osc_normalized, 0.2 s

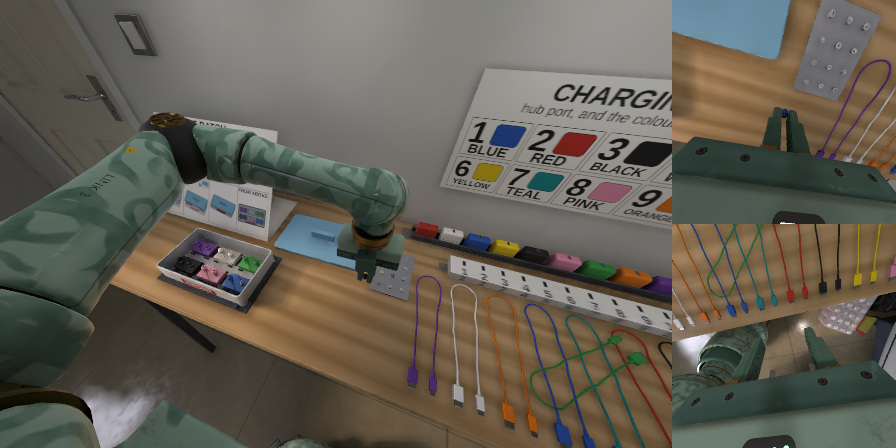R 304 -439 931, 1 0 -100, 0 -100 0, 56. L 463 57 847, 1 -1 -100, 3 -100 1, 9. Base. Camera 197 27 1255, 67 24 -70, 34 -94 0

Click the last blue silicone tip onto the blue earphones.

[0.000, 0.000, 0.000, 0.000, 0.000, 0.000, -0.02, -0.084, 0.278, 0.002, 0.005, -0.005, 0.012, 0.89, 0.000, 0.000, 0.000]
